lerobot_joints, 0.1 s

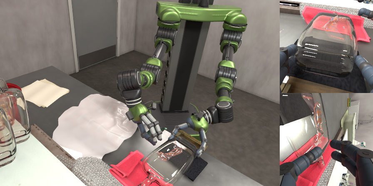R joints 25 68 51 21 -102 -48, 851 -423 875, 79 45 -42, 36 21 91, 14, tips 0 -16 145, 12 15 147, -12 15 147. L joints -26 67 28 69 -61 28, 820 -287 806, 69 -63 -35, -68 -74 0, 103, tips 0 60 146, 12 -59 147, -12 -60 147. Torso joints 268. Camera 1350 -570 1403, -83 13 -55, 11 99 7
{"right_j1.pos": 24.9, "right_j2.pos": 68.1, "right_j3.pos": 50.6, "right_j4.pos": 20.7, "right_j5.pos": -102.5, "right_j6.pos": -47.6, "right_grip.pos": 11, "right_thumb_x.pos": 0.0, "right_thumb_y.pos": -16.3, "right_thumb_z.pos": 145.3, "right_index_x.pos": 11.5, "right_index_y.pos": 14.9, "right_index_z.pos": 146.9, "right_middle_x.pos": -11.5, "right_middle_y.pos": 15.4, "right_middle_z.pos": 146.6, "left_j1.pos": -26.4, "left_j2.pos": 66.7, "left_j3.pos": 28.1, "left_j4.pos": 69.3, "left_j5.pos": -60.8, "left_j6.pos": 28.3, "left_grip.pos": 81, "left_thumb_x.pos": 0.0, "left_thumb_y.pos": 60.4, "left_thumb_z.pos": 146.0, "left_index_x.pos": 11.5, "left_index_y.pos": -58.9, "left_index_z.pos": 146.9, "left_middle_x.pos": -11.5, "left_middle_y.pos": -60.0, "left_middle_z.pos": 146.7, "t1.pos": 267.9}

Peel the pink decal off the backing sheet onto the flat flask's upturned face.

{"right_j1.pos": 25.8, "right_j2.pos": 67.2, "right_j3.pos": 54.0, "right_j4.pos": 21.2, "right_j5.pos": -105.2, "right_j6.pos": -47.4, "right_grip.pos": 12, "right_thumb_x.pos": 0.0, "right_thumb_y.pos": -16.3, "right_thumb_z.pos": 145.3, "right_index_x.pos": 11.5, "right_index_y.pos": 14.7, "right_index_z.pos": 146.9, "right_middle_x.pos": -11.5, "right_middle_y.pos": 15.8, "right_middle_z.pos": 146.9, "left_j1.pos": -26.4, "left_j2.pos": 66.9, "left_j3.pos": 27.6, "left_j4.pos": 69.4, "left_j5.pos": -60.5, "left_j6.pos": 28.1, "left_grip.pos": 70, "left_thumb_x.pos": 0.0, "left_thumb_y.pos": 51.0, "left_thumb_z.pos": 146.8, "left_index_x.pos": 11.5, "left_index_y.pos": -53.0, "left_index_z.pos": 148.5, "left_middle_x.pos": -11.5, "left_middle_y.pos": -50.1, "left_middle_z.pos": 148.3, "t1.pos": 267.9}
